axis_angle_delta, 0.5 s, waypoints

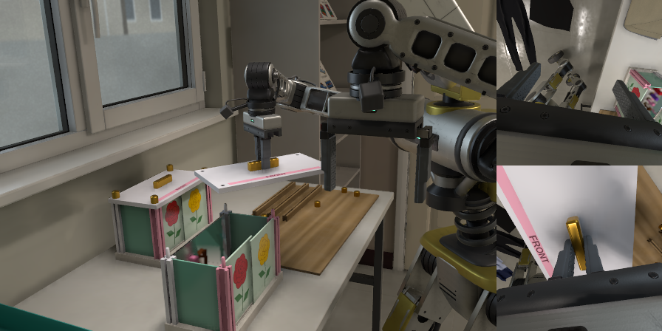R 379 -238 304, 0 0 -100, 19 -98 0, 16. L 380 300 413, 0 0 -100, 71 -71 0, 110. Base. Camera 686 859 626, -23 -93 -28, -97 25 -4

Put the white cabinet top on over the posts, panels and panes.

right position: 9.7 7.9 -2.2; rotation: 0.01 -0.01 1.00 32.9; gripper: 0.0
left position: 0.0 0.0 0.0; rotation: -0.99 0.12 0.02 0.1
base: 0.0 0.0 0.0
